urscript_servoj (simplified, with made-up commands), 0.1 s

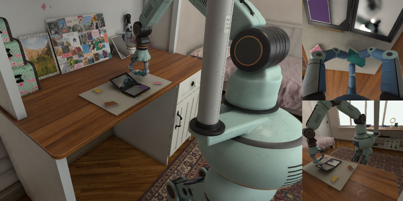R joints -10 49 81 -3 41 5, 558 102 40, 1 0 -100, 99 13 1, 32, tips 0 -21 132, 23 12 132, -23 11 132. Torso joints 261. Base. Camera -409 535 515, 76 -40 -52, -44 -90 5
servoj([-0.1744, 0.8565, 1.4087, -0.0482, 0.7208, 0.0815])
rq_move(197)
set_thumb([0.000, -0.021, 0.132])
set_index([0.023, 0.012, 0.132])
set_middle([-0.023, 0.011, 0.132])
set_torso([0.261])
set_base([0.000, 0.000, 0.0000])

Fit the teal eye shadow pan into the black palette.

servoj([-0.2223, 0.8094, 1.5142, -0.0595, 0.6679, 0.5030])
rq_move(224)
set_thumb([0.000, -0.019, 0.131])
set_index([0.017, 0.010, 0.129])
set_middle([-0.017, 0.010, 0.129])
